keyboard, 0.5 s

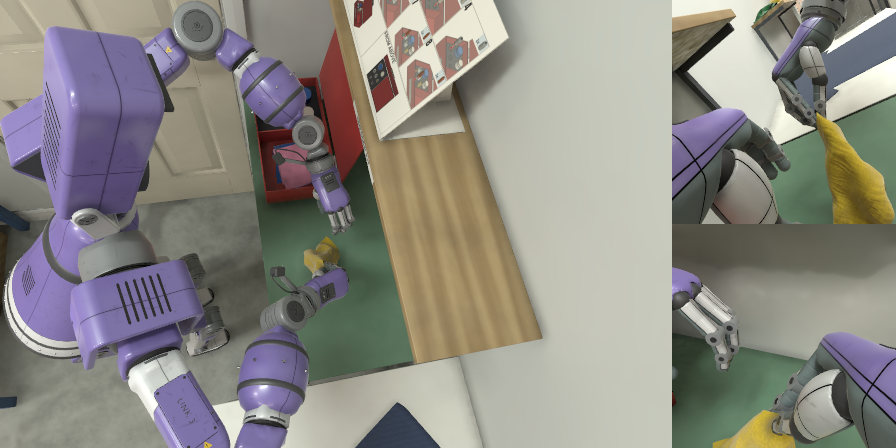R 77 932 244, -3 84 53, 98 -9 20, 0, tips 13 43 124, 22 47 125, 7 50 126, -13 47 121. L 83 921 363, 13 97 -23, -48 26 84, 53, tips 15 -13 124, 21 -80 125, 4 -81 125, -12 -80 122. Base. Camera 1113, 10 93 36, 99 -11 0

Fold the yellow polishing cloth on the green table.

R> d2 r16 s5 k1 L> a10 r4 w11 q3
